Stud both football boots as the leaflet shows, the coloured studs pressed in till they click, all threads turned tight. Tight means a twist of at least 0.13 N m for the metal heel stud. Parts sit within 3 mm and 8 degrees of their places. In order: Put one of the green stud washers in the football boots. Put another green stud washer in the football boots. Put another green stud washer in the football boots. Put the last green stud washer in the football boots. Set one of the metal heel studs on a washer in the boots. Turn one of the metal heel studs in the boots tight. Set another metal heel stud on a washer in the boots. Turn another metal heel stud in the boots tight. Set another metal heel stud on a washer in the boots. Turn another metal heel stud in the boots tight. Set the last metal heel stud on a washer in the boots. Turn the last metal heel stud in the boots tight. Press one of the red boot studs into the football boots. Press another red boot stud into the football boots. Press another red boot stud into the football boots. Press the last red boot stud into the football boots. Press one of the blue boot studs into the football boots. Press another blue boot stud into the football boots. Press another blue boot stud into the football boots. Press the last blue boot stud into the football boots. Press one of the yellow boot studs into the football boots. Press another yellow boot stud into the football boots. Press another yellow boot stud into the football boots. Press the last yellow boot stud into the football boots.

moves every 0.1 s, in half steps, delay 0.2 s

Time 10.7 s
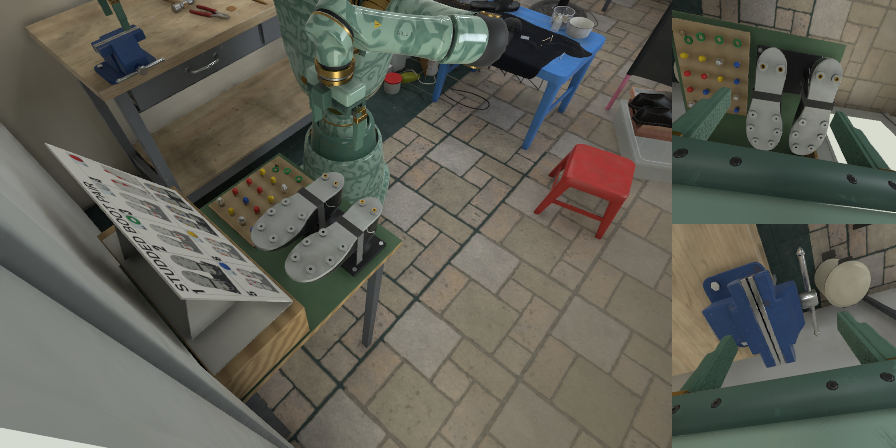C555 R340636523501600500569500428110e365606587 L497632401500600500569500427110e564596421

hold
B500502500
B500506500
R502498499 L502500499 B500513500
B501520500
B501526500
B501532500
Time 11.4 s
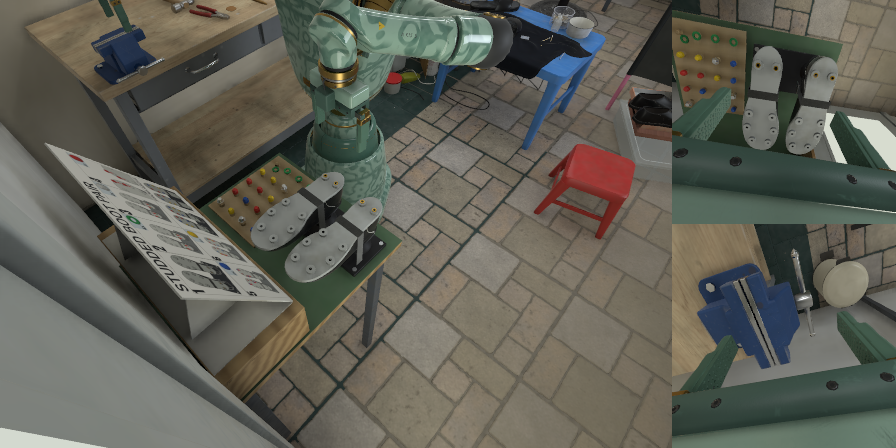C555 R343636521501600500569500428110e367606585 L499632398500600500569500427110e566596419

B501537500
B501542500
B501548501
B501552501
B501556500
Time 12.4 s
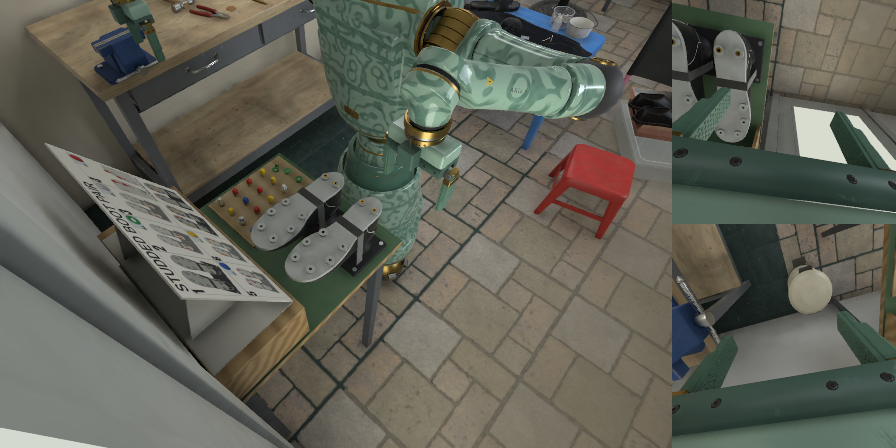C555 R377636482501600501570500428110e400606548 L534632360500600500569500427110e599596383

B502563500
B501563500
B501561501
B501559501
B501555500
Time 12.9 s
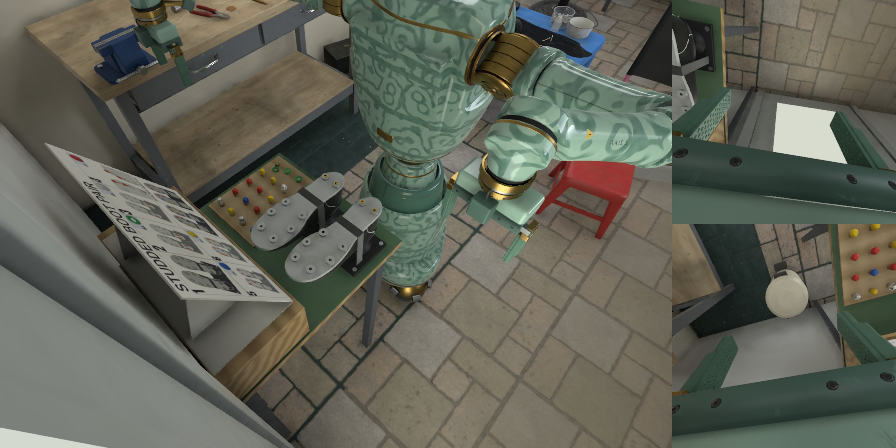C555 R400636457501600501570500428110e423606523 L557633335500600500569500427110e622596358

B501551500
B501547500
B501542500
B501536501
L500498503 B501530501
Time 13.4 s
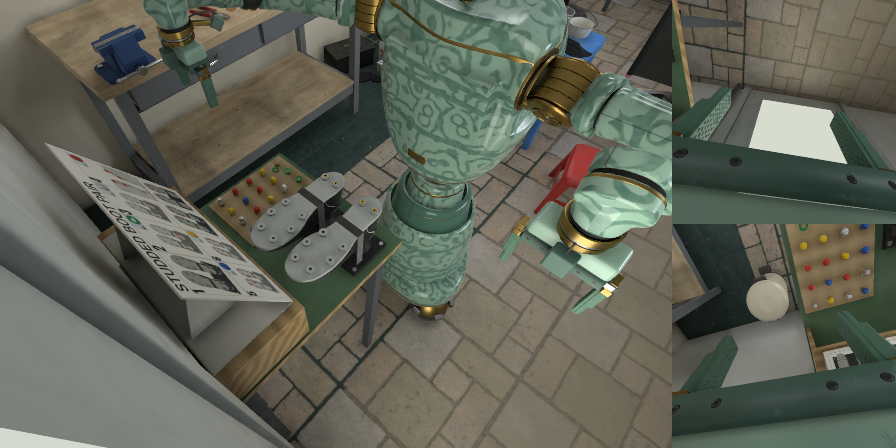C555 R419636436501600501570500428110e442606502 L576633315500600500569500428110e642596337

B501525500
B501518500
B500511500
B500505500
hold
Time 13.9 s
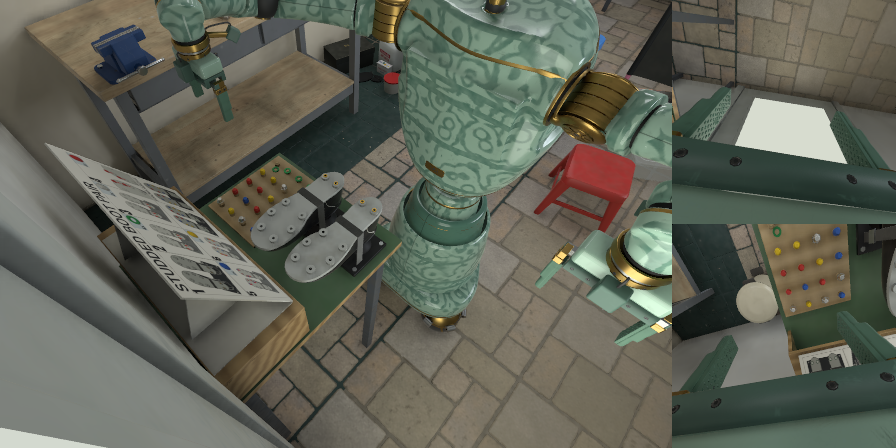C555 R429636426501600501570500429110e453606490 L586633304500600500569500428110e653596325

hold
hold
hold
hold
hold
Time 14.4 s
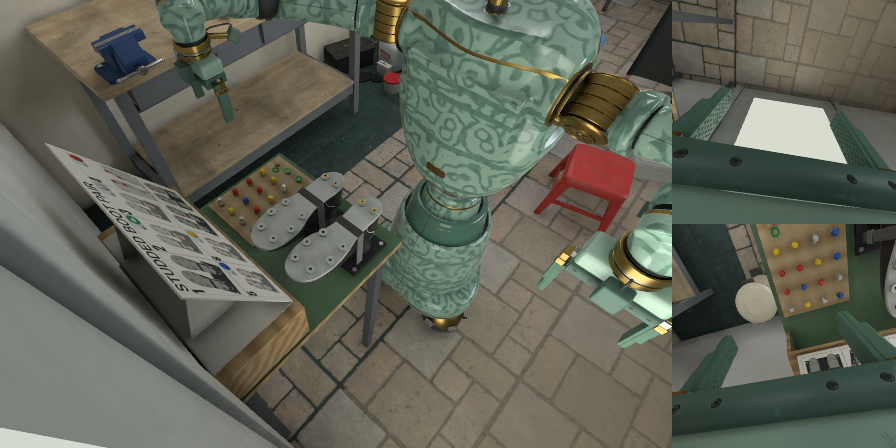C555 R429636426501600501570500428110e454606489 L586633304500600500569500428110e654596324

hold
R502500499500498500500
R503500498499494498500
R506502495496490498500
R510504493495484496500
R513504491492480496500e500500503
R513504488491476494500e501498504
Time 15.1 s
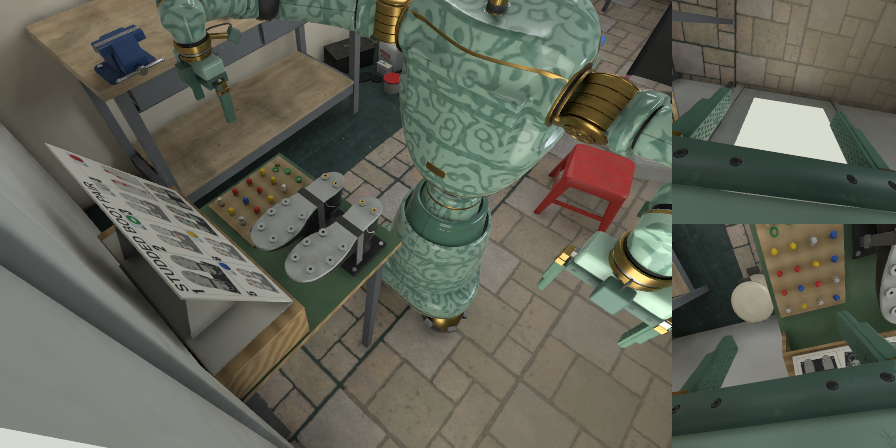C555 R430637425502600499574498433110e454606489 L586632304500600500569500428110e653596324

R517504485487474492500e502500509
R521506482484470492500e500504507
R525506477481466491500e500508507
R528504474478462491500e502502509
R533500471476460491500e503502510
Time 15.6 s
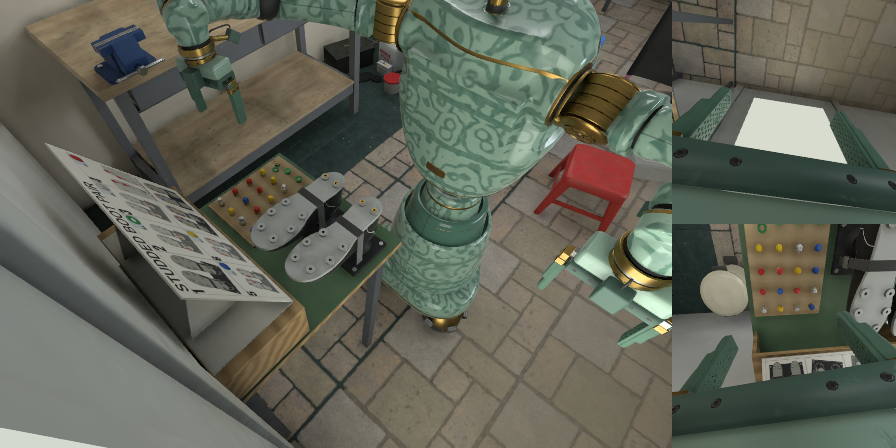C555 R434638421510599489588486454110e454607491 L586633304500600500569500428110e653596324

R538496467470460490500e502506509
R542494462465460489500e502508513
R545488460462460488500e502508513
R548480457456460488500e503508515
R550472456452464488500e503508515
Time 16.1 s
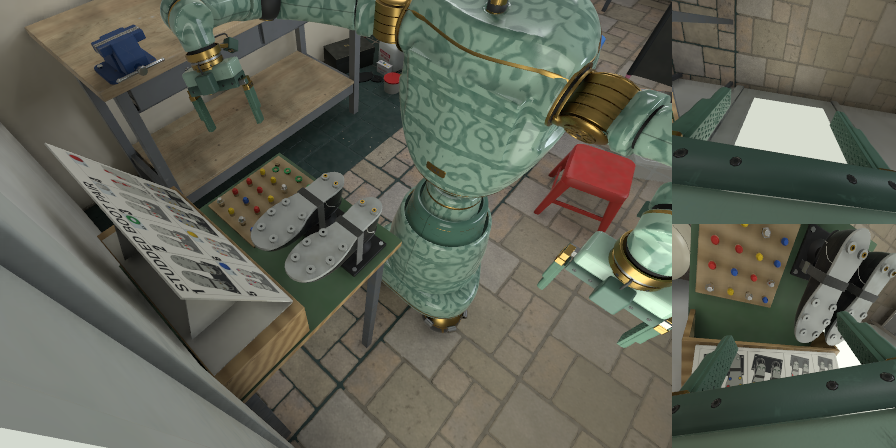C555 R444638412527592470595470495110e454608493 L586633304500600500569500428110e654596324

R553464454446466487500e503508515
R551456455443472487500e502508513
R544446455441478487500e503508515
R540434456437484485500e503508515
R530424460437492485500e503506515
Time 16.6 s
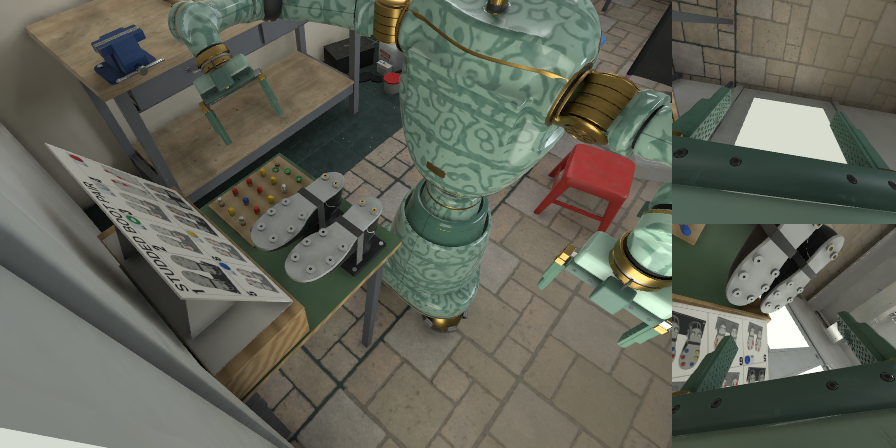C555 R457629399549567444587468539110e455610496 L586633304500600500569500428110e654596324

R517420463438502483500e505508516
R502416466440510482500e505508516
R486416471440518482500e506508518
R468422476447528482500e506508518
R450430482453536480500e506508518
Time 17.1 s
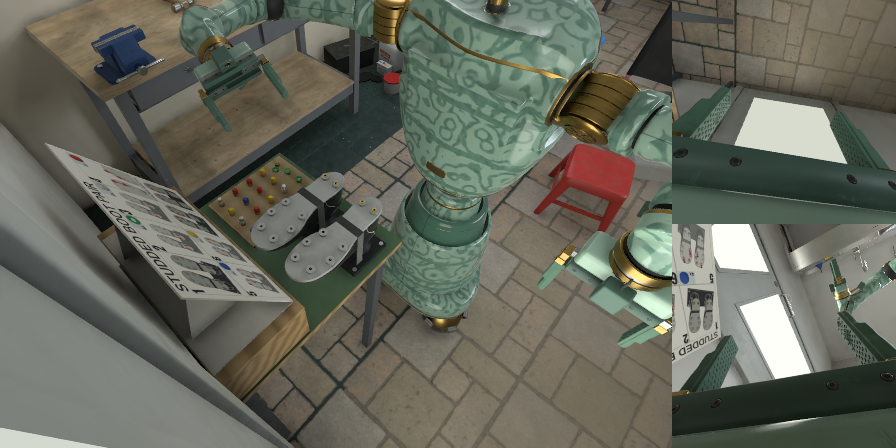C555 R462608389556519420583483554110e456612500 L586633304500600500569500428110e654596324

R433444487462542478500e507508520
R421462494472546478500e507508520
R412480498482550479500e508506521
R408506503493552478500e508508521
R407530509505552476500e507506517
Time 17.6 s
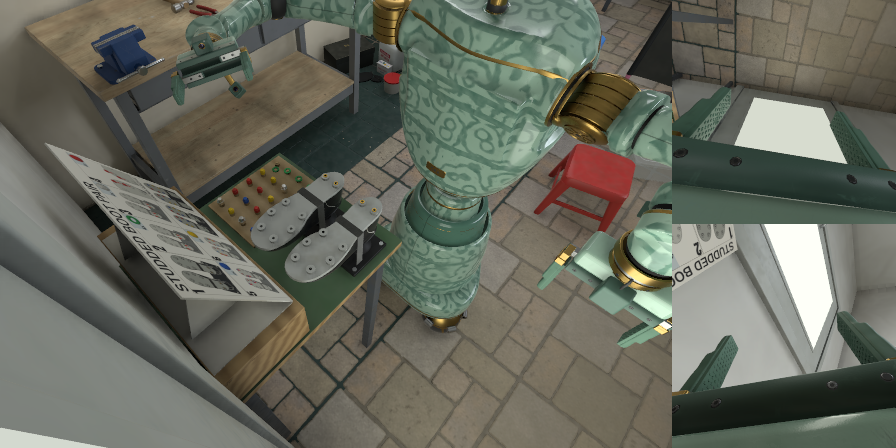C555 R446594385523481405595482527110e457613505 L586633304500600500569500428110e654596324

R413556514517550475500e507508517
R426572517526544478500
R445580516537538486500e504502509
R465576510547530500500e500500500
R492570506557516510500e496496491
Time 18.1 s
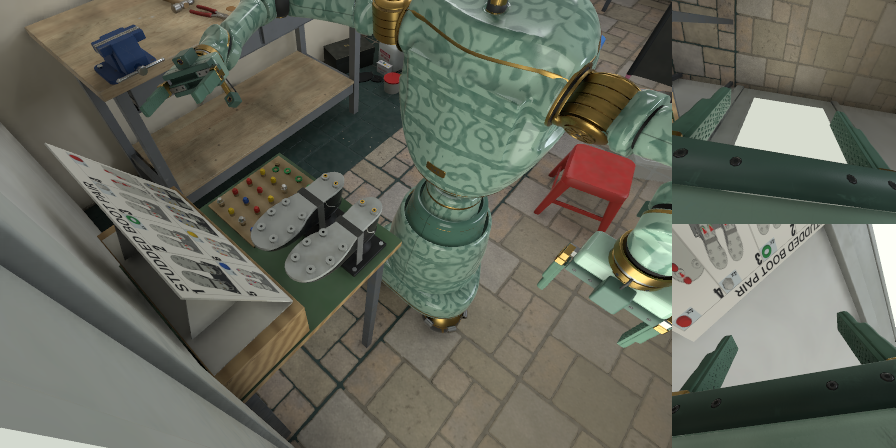C555 R423607387477494403591464481110e459614509 L586632304500600500569500428110e653596324

R503560508561508515500e493490483
R512558513562500514500e493488483
R518560524563494508500e494488485
R525560534564488505500
R532556541562482504500
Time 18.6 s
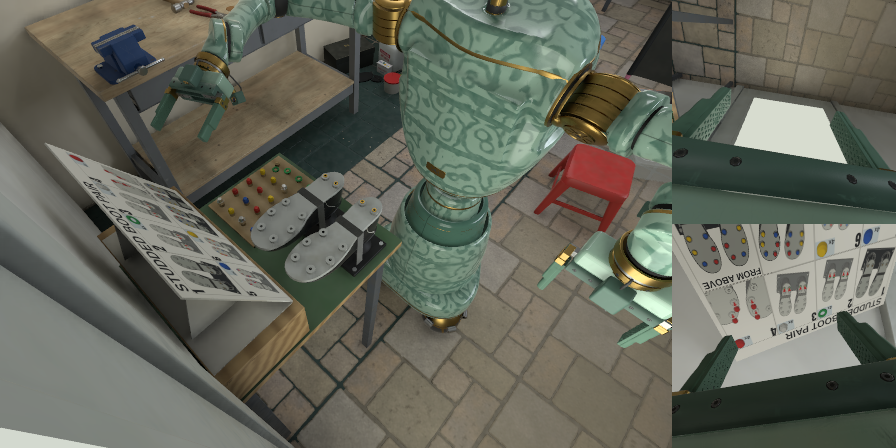C555 R422625390466539415591491459110e458613507 L586632304500600500569500428110e653596324

R539550546558476502500
R541540549556470501500
R543530552553466501500
R545522554550462501500
R545516554546460501500
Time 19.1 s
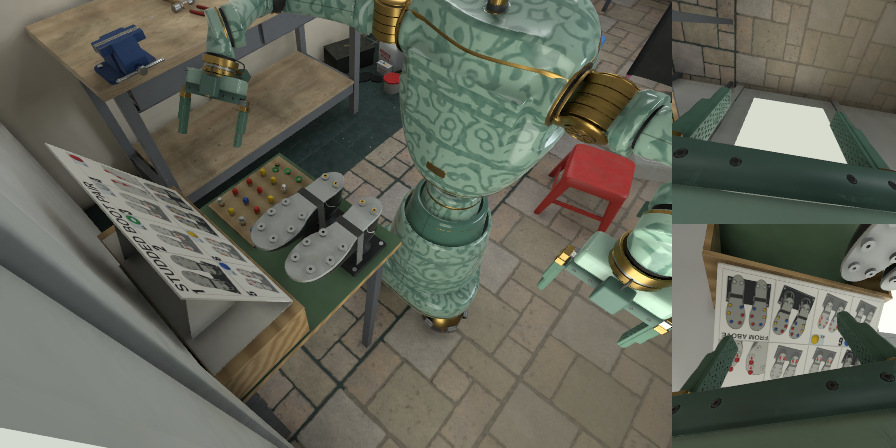C555 R432638402479578441597513482110e457609505 L586632304500600500569500428110e653596324

R538510552543460501500
R534504550538460502500
R530498548536458501500
R526496545530460500500
R521494542527462500500e497494490
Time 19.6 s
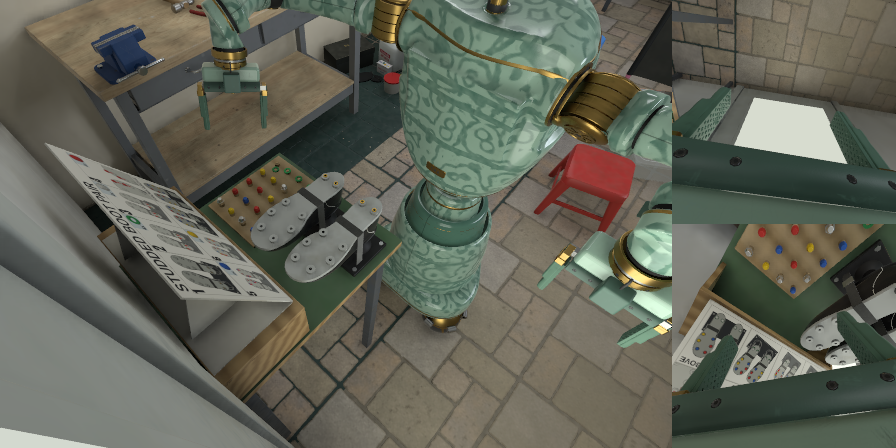C555 R443641416493595470596515525110e457606503 L586632304500600500569500428110e654596324

R517492537524464499500e497494490
R514490532520466500500e497496490
R510490527517470500500
R508492524516474501500
R507492520511478502500
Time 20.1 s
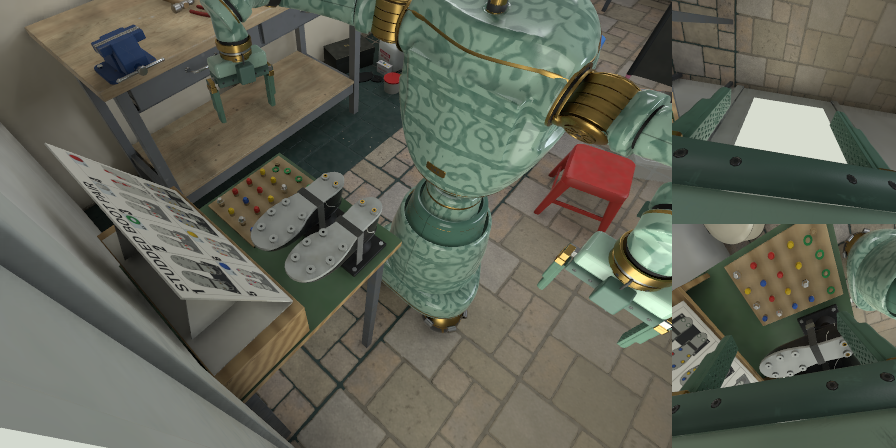C555 R447639426500600490580506559110e456604501 L586633304500600500569500428110e654596324

R505492516508482501500
R502494513507486500500
R502496509504490499500
R502498503503496500500
R501498502
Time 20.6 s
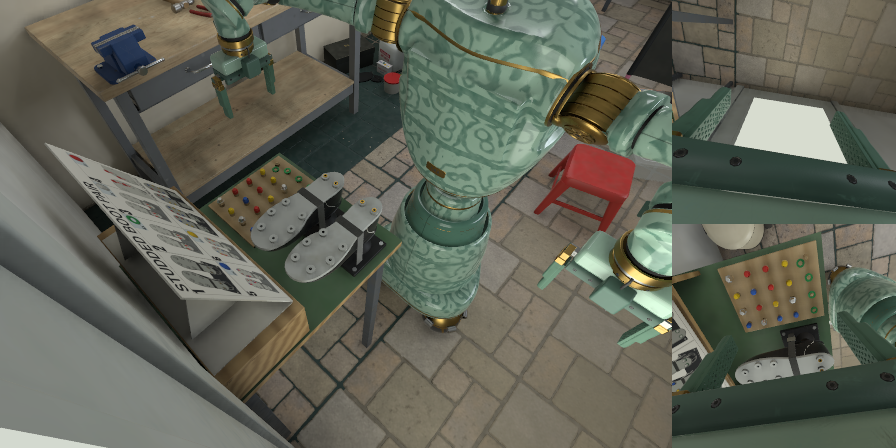C555 R449637430500600499568501573110e456602500 L586632304500600500569500428110e653596324

hold
hold
R504516505500500500460
R509538508500500500460
R515568514500500500460
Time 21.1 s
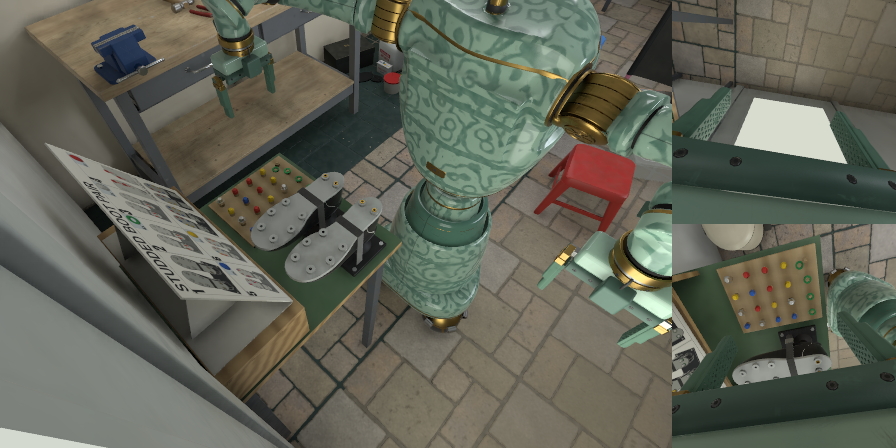C555 R449637431500600500568500574110e456602500 L586632304500600500569500428110e653596324

R519590519500500500462
R521602522
R521602522
R524604522
R523602521
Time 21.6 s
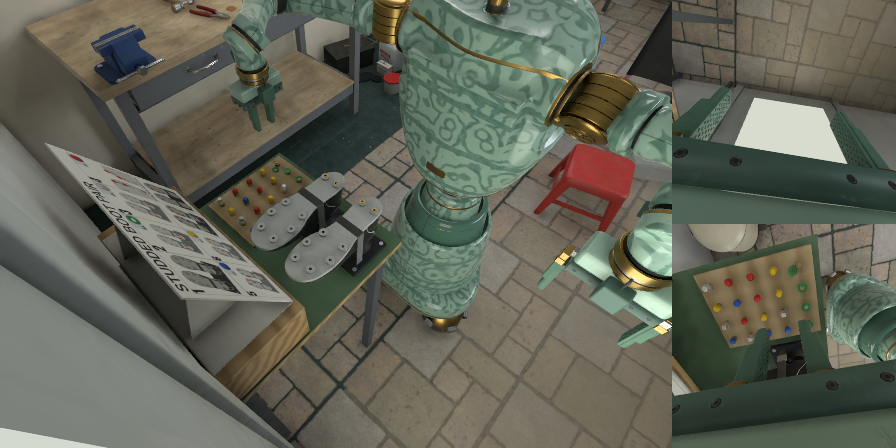C555 R453659435500600500568500574032e458610506 L586632304500600500569500428110e653596324

R521600522
R520598520500500500500
R516590515
R511580512
R506558508
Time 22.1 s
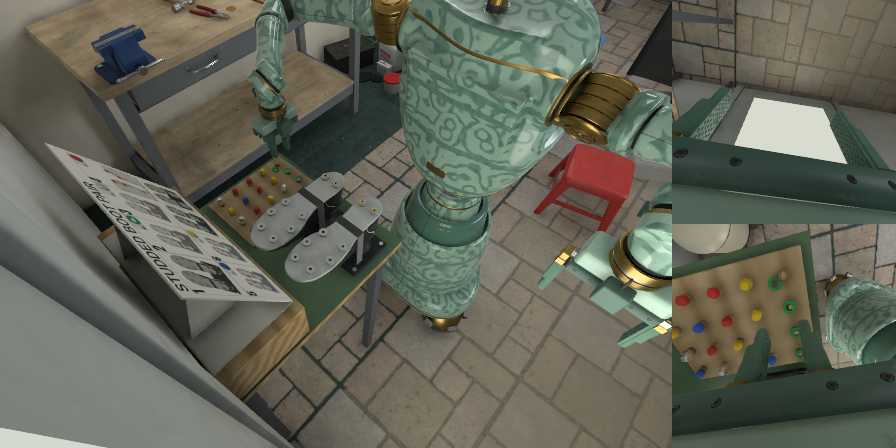C555 R459687440500600500568500574032e461619512 L586632304500600500569500428110e654596324

R502534503
R502514499500500500500
hold
hold
hold
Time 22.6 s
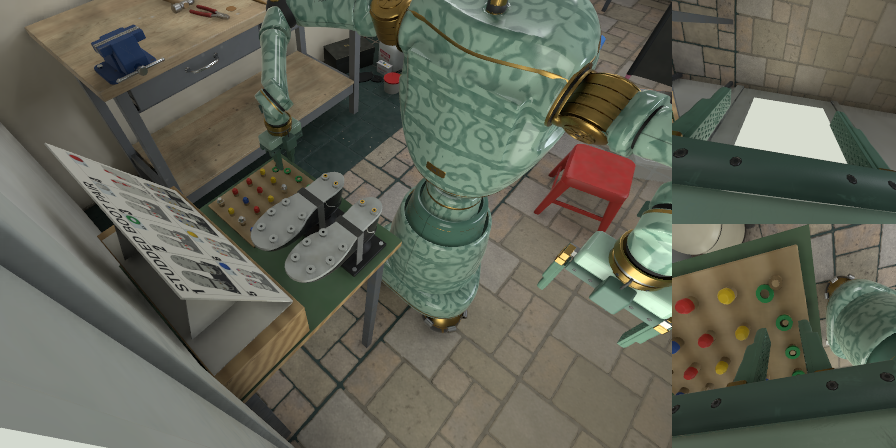C555 R460698441500600500568499574032e461624512 L586632304500600500569500428110e653596324

hold
R501514502
R503530500500502500500
R503530500
R502520499
R500514500
R500508500
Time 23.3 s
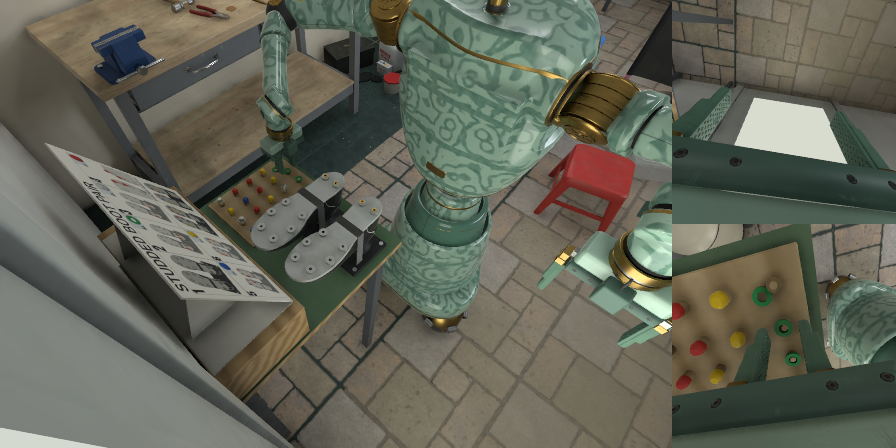C555 R460702441501600500568499573032e461626510 L586632304500600500569500428110e653596324

hold
hold
R500500500500500500482
hold
hold
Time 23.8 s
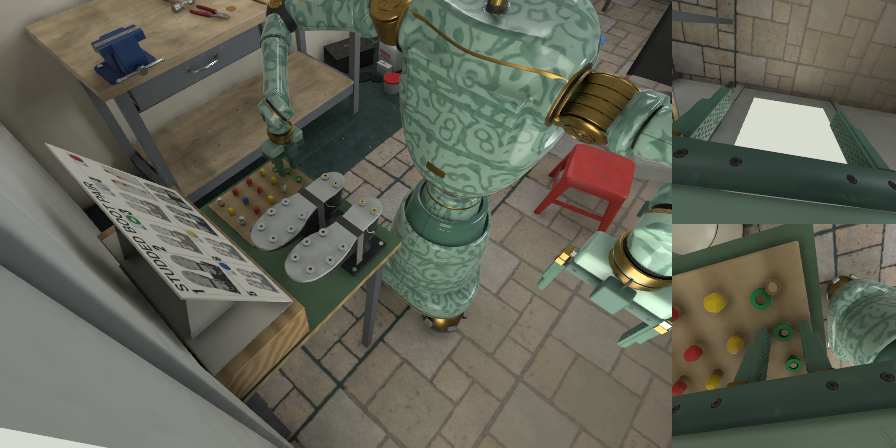C555 R460705441501600500568499573032e461626510 L586632304500600500569500428110e653596324

hold
R501498502
R501488502500500500491
R502474499
R505448494
R513426488
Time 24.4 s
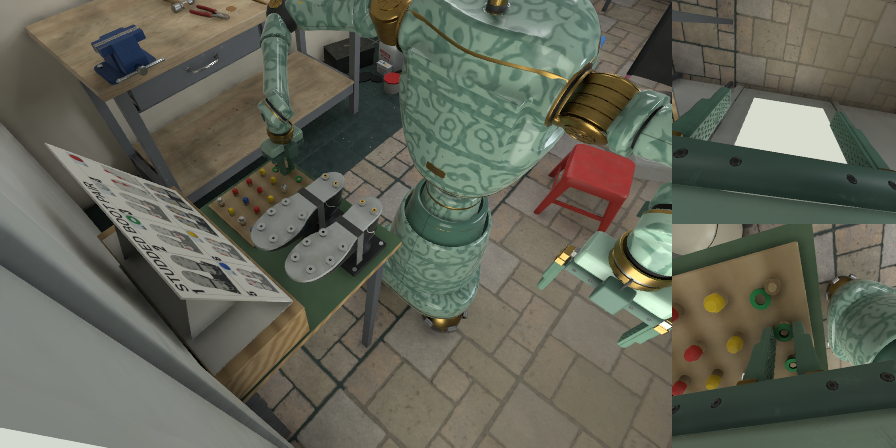C555 R460704441501600500568499573020e461626510 L586632304500600500569500428110e653596324

R527414473
R539412459
R546414451
R548416450e476470443
R554420445
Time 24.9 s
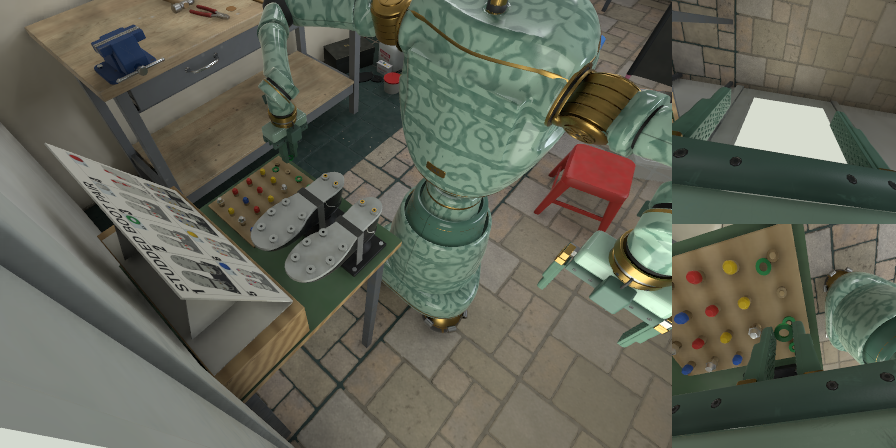C555 R466685436500600500568500573020e459621508 L586632304500600500569500428110e653596324

R558428440
R565448433
R572464425499500498500
R575480423
R576488422
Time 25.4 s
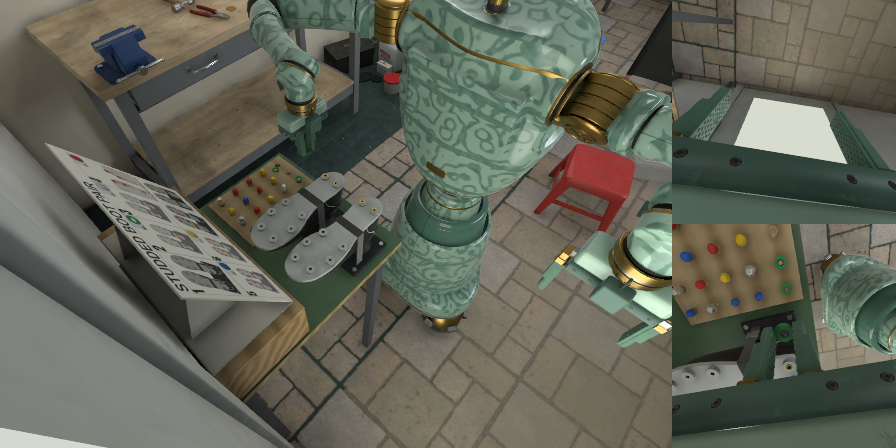C555 R480666421500600501568499573020e453613487 L586632304500600500569500428110e653596324

R576492422
R577492419
R578496420
R575498423
R568504430
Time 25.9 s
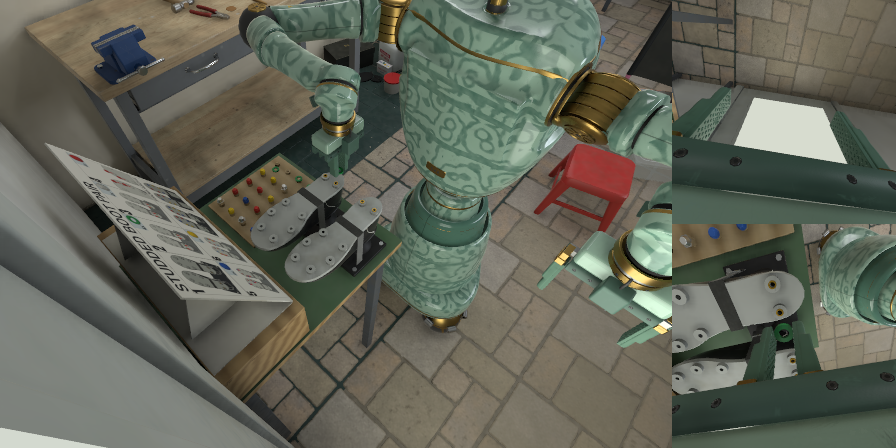C555 R500662400500600501568499573020e456608456 L586632304500600500569500428110e653596324

R558508440
R541510458e527516453
R525508474
R512504489
hold
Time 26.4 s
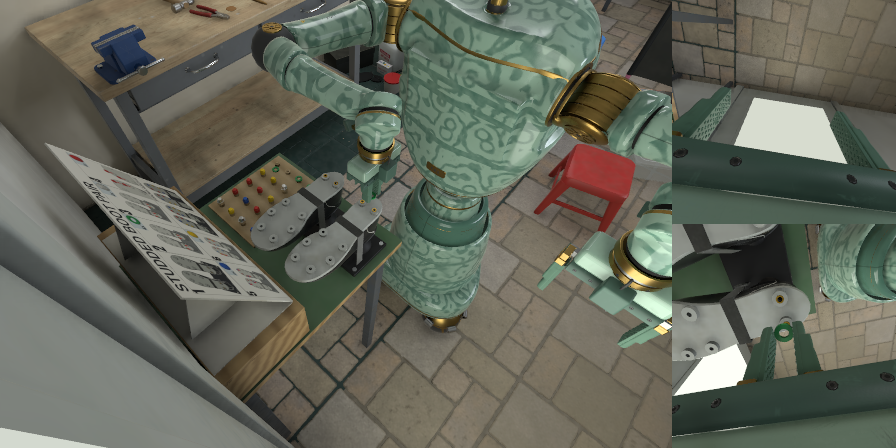C555 R517663383500600501568499573020e466607434 L586633304500600500569500428110e653596324

hold
hold
R498524504
R498544507
R499542506
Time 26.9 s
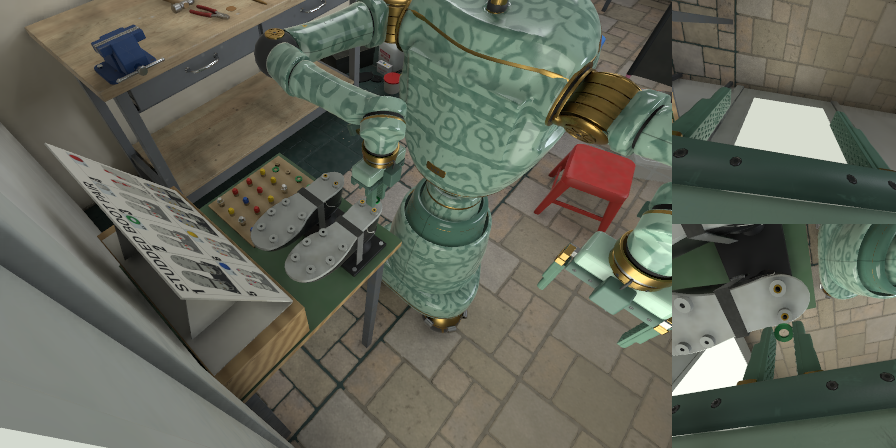C555 R518664381500600500568500573020e467608433 L586632304500600500569500428110e654596324

R501528502
R501516502
R503508500
R502504499
R502504499
